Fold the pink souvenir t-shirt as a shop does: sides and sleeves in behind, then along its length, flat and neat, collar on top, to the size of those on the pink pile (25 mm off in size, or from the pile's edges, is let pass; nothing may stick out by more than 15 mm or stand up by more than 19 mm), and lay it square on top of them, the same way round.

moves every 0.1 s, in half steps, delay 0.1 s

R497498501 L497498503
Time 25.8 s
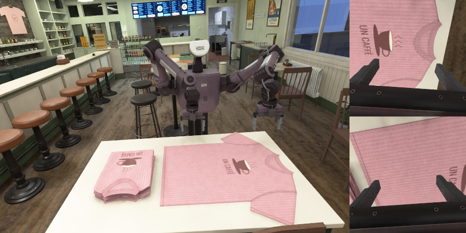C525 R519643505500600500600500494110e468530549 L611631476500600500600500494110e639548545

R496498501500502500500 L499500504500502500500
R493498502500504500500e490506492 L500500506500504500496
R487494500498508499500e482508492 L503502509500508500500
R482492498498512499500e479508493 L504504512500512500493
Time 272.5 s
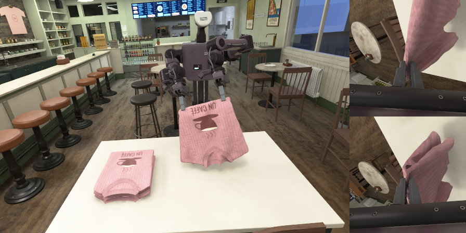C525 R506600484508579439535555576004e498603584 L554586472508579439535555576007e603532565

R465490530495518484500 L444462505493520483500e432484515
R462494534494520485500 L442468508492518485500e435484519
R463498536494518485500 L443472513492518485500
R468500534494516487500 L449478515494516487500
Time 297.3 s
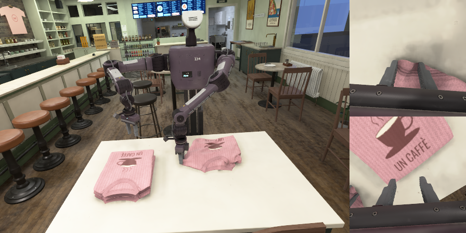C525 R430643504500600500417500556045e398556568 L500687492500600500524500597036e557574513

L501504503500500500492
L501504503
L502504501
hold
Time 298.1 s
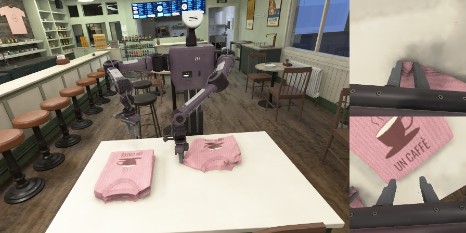C525 R430643505500600500417500556045e398556568 L500687492501600500524500597021e556574514

L503504499497500501492
L503504499497500501492
hold
L504504499500500500500
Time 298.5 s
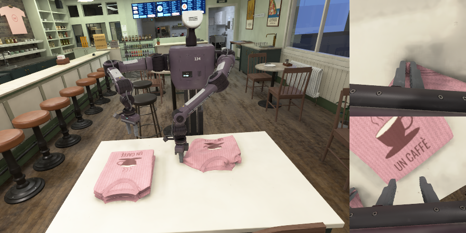C525 R430643505500600500417500556045e398556568 L499687492500600500524500597008e557574513

hold
hold
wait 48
L504498501
L504490499e506504500
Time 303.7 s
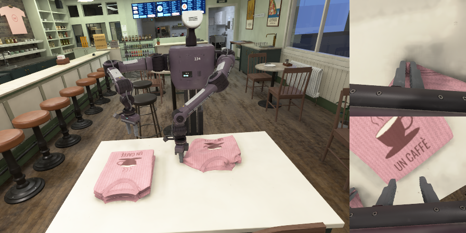C525 R430643505500600500417500556045e398556568 L499687492500600501524499597008e557574513

L506476500e515500494
L510464501
L512456502500498500500
L514454502500494500500
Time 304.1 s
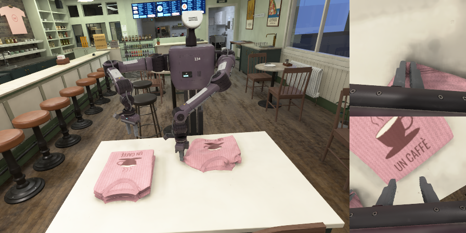C525 R430644504500600500417500556045e398556568 L500683492500600500524500597007e560573512

L517454499498490499500
L520456498498488499500
L523458499500488500500
L527458496500488500500
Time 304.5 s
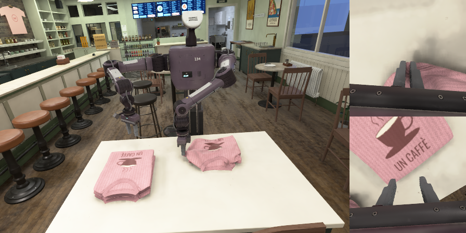C525 R430643505500600500417500556045e398556568 L503673491500600499518501598007e566567509

L529462495500488500500e523472493
L527466496500490500500
L521476499500492500500
L515486499
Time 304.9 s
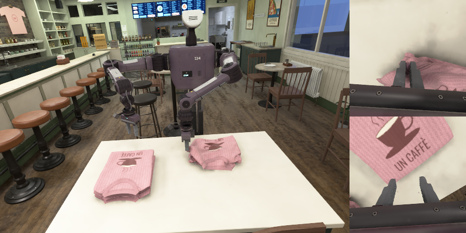C525 R430643504500600500417500556045e398555568 L509665490500600499509501600007e573561507

L509492499500498500500
hold
hold
hold
hold
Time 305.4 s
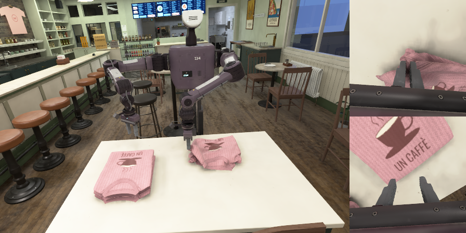C525 R430643505500600500417500556045e398555568 L511663490500600499507501600007e575560507

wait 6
R506498502 L506494502500498500500
R510498501 L508488503500496500500
R515498501 L512482502500492500500
R520498498 L518478502500488500500
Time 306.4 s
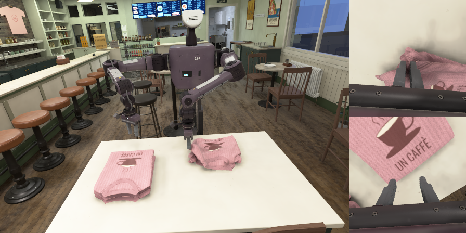C525 R431643504500600500417500556045e398555567 L511661490500600499505501600007e576559506

R524498497 L525470500500484500500
R528498497 L527464501500482500500
R535500495 L532458500500478500500
R540500494 L536454499500476500500e534470501
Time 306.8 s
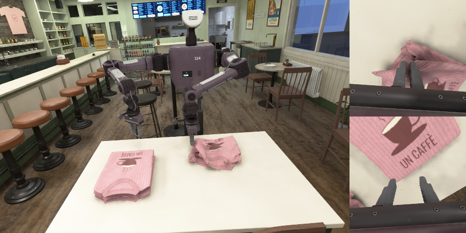C525 R437643503500600500417500556045e399555564 L516655489500600499492501600007e581556506

R542500495 L540454501502474501500e533460502
R542500493e514492463 L542454499502472501500e534462505
R542500493500498500500e518484459 L540456499500472500500e534462507
R542500493e519484460 L540460501500472500500e533462509
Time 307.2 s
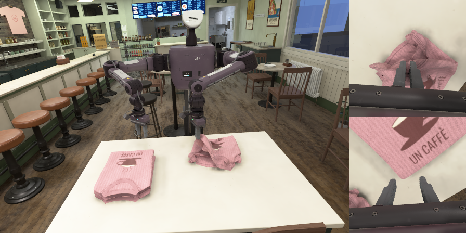C525 R445644501500600500417500556045e401555558 L525645489500600500472500596007e590548507

R544500494e519486460 L542462501500472500500e537470510
R542500495e521492463 L542466501500472500500e534472511
R542502495e521498463 L542468501500472500500e527468513
R542502493 L542468501500474500500e534476513
